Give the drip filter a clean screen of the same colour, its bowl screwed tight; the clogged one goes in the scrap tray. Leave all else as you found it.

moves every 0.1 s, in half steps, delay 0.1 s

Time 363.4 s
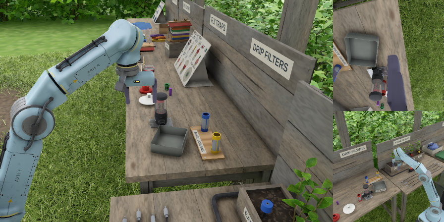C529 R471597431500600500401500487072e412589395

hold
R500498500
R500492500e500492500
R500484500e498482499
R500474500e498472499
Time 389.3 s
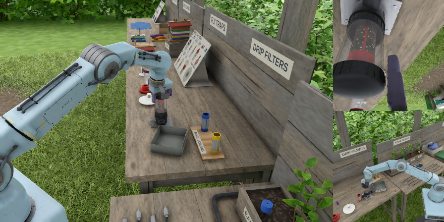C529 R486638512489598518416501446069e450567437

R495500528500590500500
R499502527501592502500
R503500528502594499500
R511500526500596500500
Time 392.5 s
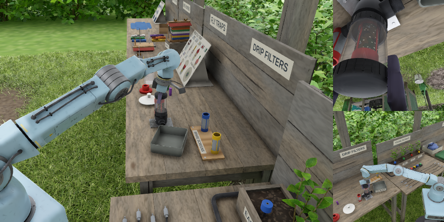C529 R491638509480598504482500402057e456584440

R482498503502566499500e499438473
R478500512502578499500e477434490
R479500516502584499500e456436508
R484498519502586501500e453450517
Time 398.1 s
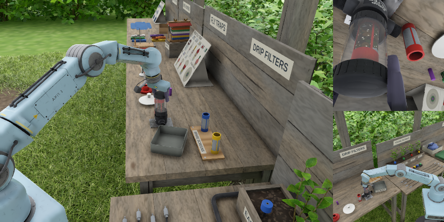C529 R488637521510598518414500551056e436568448

R494498477499404498500
R498498476498406499500
R502498475498406499500
R506498476499408498500
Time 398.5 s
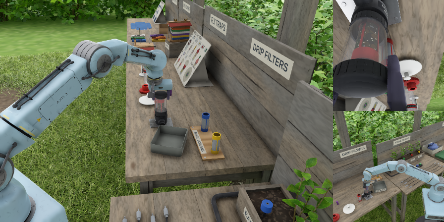C529 R486637516496598521402500482056e444564441

R509498479499410498500e540528481
R511498480500412500500e547542481
R514498484500414500500e542552487
R517496485500416500500e534560495
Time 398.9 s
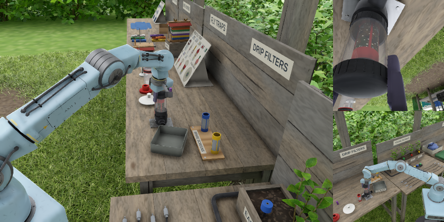C529 R488637511484598513435500424056e452570437

R518496489500426500500e517560508
R516496491500438500500
R511496495502458499500
hold
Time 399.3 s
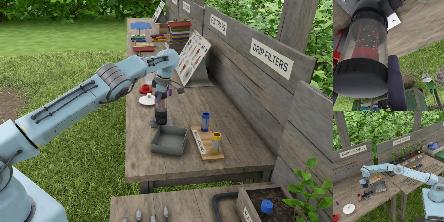C529 R491637509480598503483500402056e456584439

hold
R502498499502502499513
R497498497502522499500
R489498499502546499500
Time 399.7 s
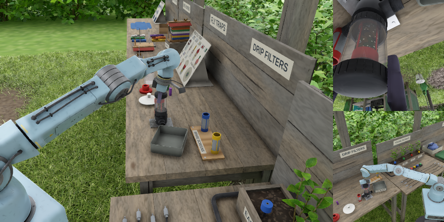C529 R491637509480598504481500402063e456584440

R481498505502564499500e497438474
R478500510502576499500e477432490
R479500516502584501500e458436505
R486500518502586501500e449450520
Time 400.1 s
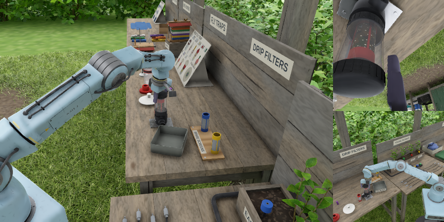C529 R487637510485598514435500424069e455571434

R490500523500588500500e452466523
R493498527500590500500e458480522
R497500528502590499500
R501500529500592500500
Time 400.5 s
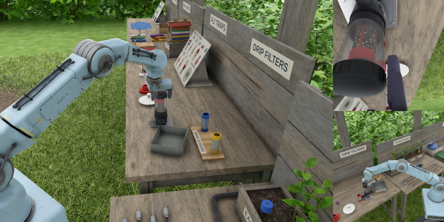C529 R485637516498598521400500490069e443563440

R505498528500594500500
R511500526500596500500
R515502525502600499500
R520502520502600499500
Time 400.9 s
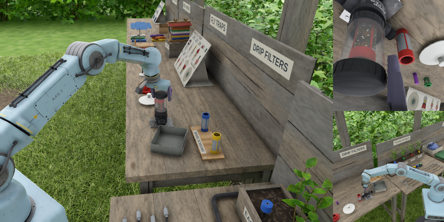C529 R488637522513598517420500560069e435568449

R524500512500596500500
R524500506500582500500
R516502500500556500460
R505500495500508500460
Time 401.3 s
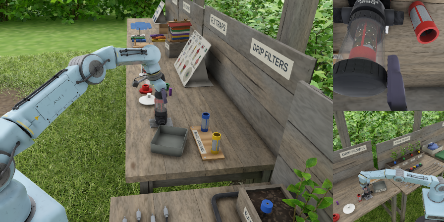C529 R492637524520598507464500593069e434578454

R494500493500462500460
R485500492500430500460
R482500488500410500490
R483500484498402501490
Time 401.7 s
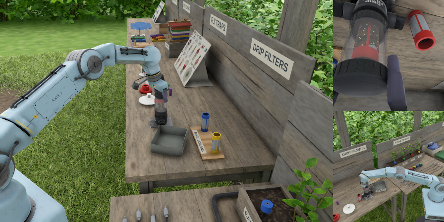C529 R490637522517598514436500577056e434573452

R485500481498402501490
R490500478498402501500
R494500477498402501500
R498500476498404501500
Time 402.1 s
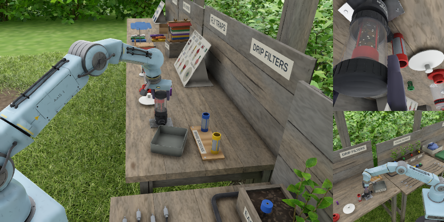C529 R486637517501598521400500504056e442564442

R502498477500408500500
R506498478500410500500
R509500479500410500500e541530483
R512500482500414500500e547544483
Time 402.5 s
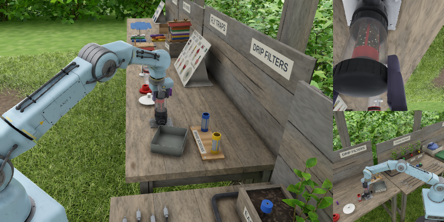C529 R487637513489598518415500447056e448566438

R514498484500416500500e544554488
R517498485500418500500e531560500
R516498490500428500500e514560515
R514498492500444500513
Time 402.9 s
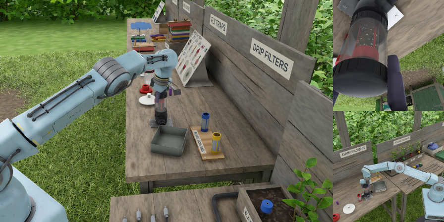C529 R490636510481598508463500407056e456577436

R505498495500482500500
R493500498500528500500
R484500502502560499500e504440470
R479500508502574499500e483432484
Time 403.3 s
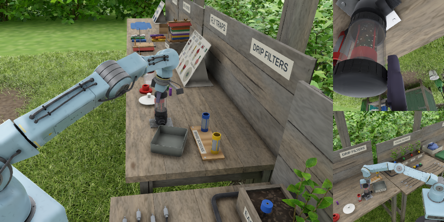C529 R490636509481598508464500407069e457580437

R479500514500582500500e461436502
R482500519500586500500e447446518
R489500522502588499500e448460522
R492500525502590499500
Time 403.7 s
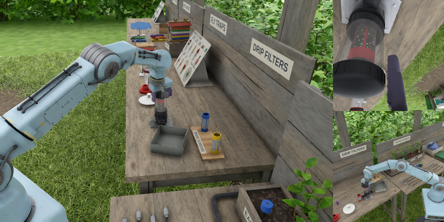C529 R486637512489598517416500446069e450566436

R495500528500592500500
R500498529500592500500
R503500528502592499500
R511500526502596499500
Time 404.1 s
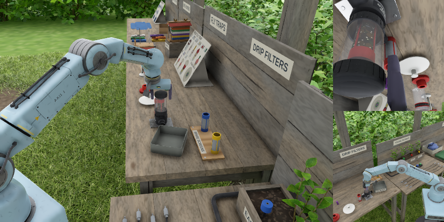C529 R485637518503598521401500513069e441563442

R516500527500600500500
R520502521501600502500
R525502514502598499500
R524500506502584499500
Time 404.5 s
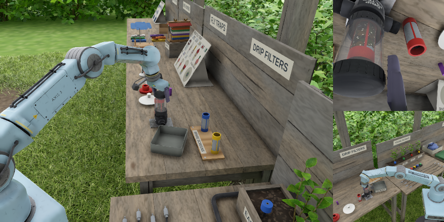C529 R489637523516598513437500578069e434571450

R517500502500562500460
R507500496500520500460
R496502493500472500460
R485498492500434500460
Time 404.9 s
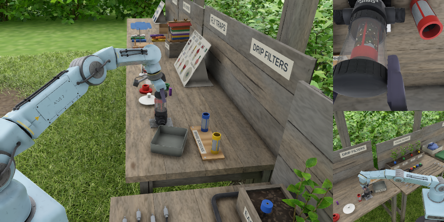C529 R492637523520598508464500593057e434579454

R480498489498410501490
R481498484498402501490
R485498481498402501490
R488498478498402499500
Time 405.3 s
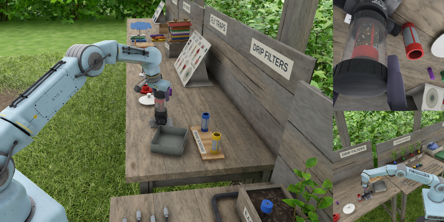C529 R488637521511598518414500552056e435568448

R491498475499402498500
R498498476499404498500
R502498475499406498500
R506498476499408498500
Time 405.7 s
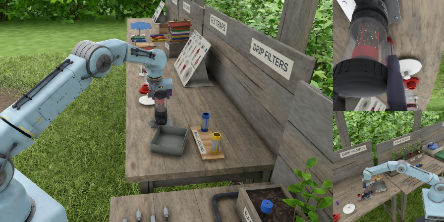C529 R486637516496598521402500482056e443564441

R508498477499410498500e541524483
R511498480499410498500e547538481
R514498484500414500500e546552486
R517498485500416500500e536560496
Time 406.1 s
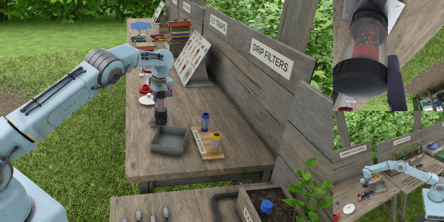C529 R488636512485598513434500425056e452570437

R517498487500424500500e517558510
R516498491501438502500
R511498495501458502500
R508498498502480499500
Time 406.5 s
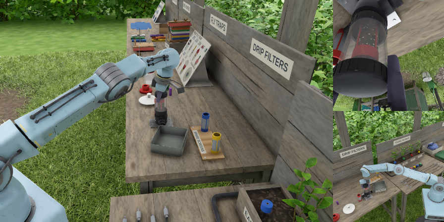C529 R491636509479598504480500402056e456582439

R504498499
hold
R504498499502500499513
R499498498502514499500
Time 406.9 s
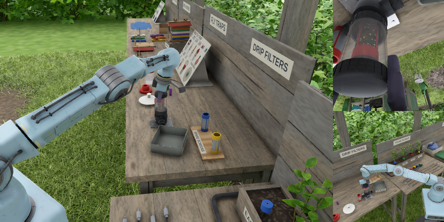C529 R491636509479598503484500401056e455585440

R493498496502536499500
R484498502502558499500
R478500510502574499500e485432481
R479502514500582500500e461434502
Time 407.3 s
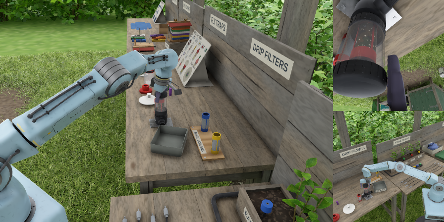C529 R489636509482598510453501412069e457577435

R482498517500586500500e448444516
R487498522502588499500e449458520
R492498525502588499500e456472520
R495500526500590500500
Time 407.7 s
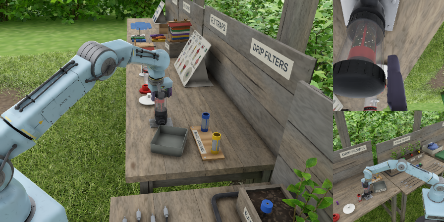C529 R485636513492598519409501459069e448564437

R500500529500592500500
R503500528502592499500
R509500527502596499500
R515500525500598500500
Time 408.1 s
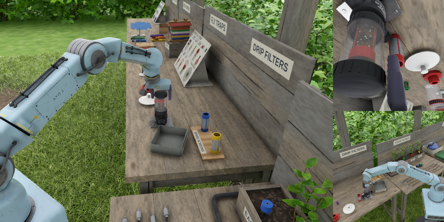C529 R486636519506598520404500527069e439563443

R519502524501600502500
R524502519502600499500
R525500508500588500500
R519500501500570500460
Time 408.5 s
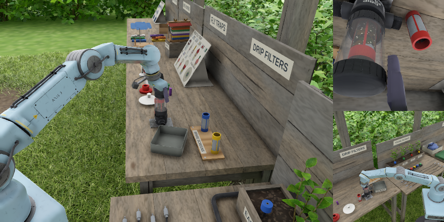C529 R490636524518598511448500586069e433573452

R511502495500528500460
R497500495500480500460
R488498493500440500460
R483498490500414500490
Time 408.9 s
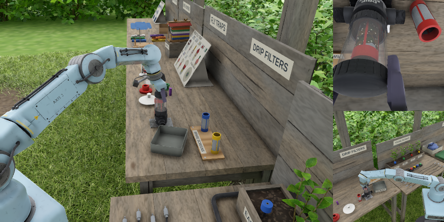C529 R491637523519598509456500590056e434578453

R481498484500404500490
R485498481498404501490
R488498478498404501500
R492498477498404499500
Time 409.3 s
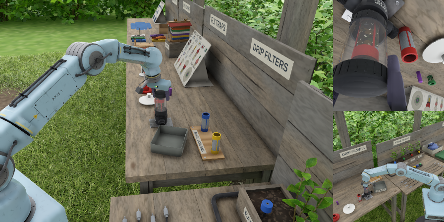C529 R487636520508598520407500538056e437566446

R496498476498404499500
R501498475499406498500
R506498476499410498500
R509498479499412498500
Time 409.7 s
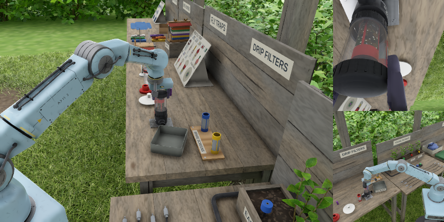C529 R486636515493598520405500468056e445564440

R511498480499412498500e545538482
R514496484499416498500e547550483
R517492485500418500500e538558494
R517490487500424500500e521556509
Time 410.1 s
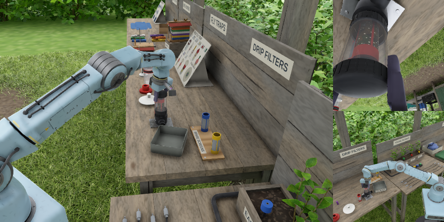C529 R489636511483598511445500417056e454572436

R516486491502436499500e503548520
R511486495502454499500
R503498497498478501500
hold
